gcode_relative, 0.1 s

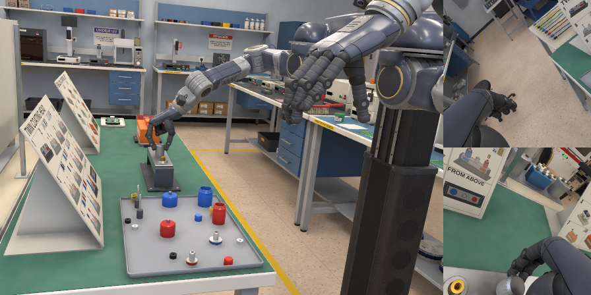R 478 -390 966, 0 1 -100, 90 -44 -1, 22, tips 14 27 124, 24 63 126, 6 64 125, -10 43 56, -22 42 51. L 361 380 1226, 0 0 -100, -100 0 0, 96, tips 15 12 123, 21 -106 124, 4 -106 125, -13 -107 122, -28 -104 102. Base. Camera 663 867 1314, -29 -92 -26, -96 28 8

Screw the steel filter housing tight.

T1 G91 G1 X0.3 Y0.1 Z-0.5 A0.0 B-0.1 C-11.4 S6.5
